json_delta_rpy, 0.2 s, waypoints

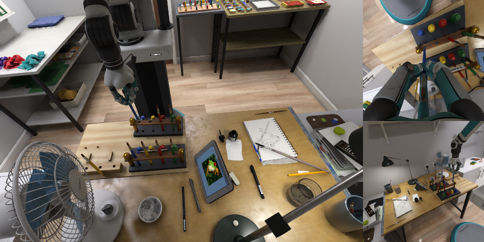R 464 32 240, 0 -3 -100, 98 19 -1, 4, tips 0 -8 146, 9 -3 147, 6 9 146, -6 9 147, -9 -2 147. Base. Camera 964 244 668, -65 -2 -76, 6 100 -7

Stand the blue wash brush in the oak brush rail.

{"arm": {"position": {"x": -9.5, "y": 5.1, "z": -7.9}, "rotation": {"roll": 0.2, "pitch": 0.5, "yaw": 0.6}, "grip": 0.09, "thumb": {"thumb_x": 0.0, "thumb_y": 19.0, "thumb_z": -13.0}, "index": {"index_x": -26.2, "index_y": 9.5, "index_z": -21.0}, "middle": {"middle_x": -16.9, "middle_y": -23.1, "middle_z": -21.0}, "ring": {"ring_x": 16.8, "ring_y": -23.3, "ring_z": -21.0}, "little": {"little_x": 27.1, "little_y": 9.8, "little_z": -22.8}}, "base": {"forward": -0.2, "left": -0.1, "turn_left": 0.0}}
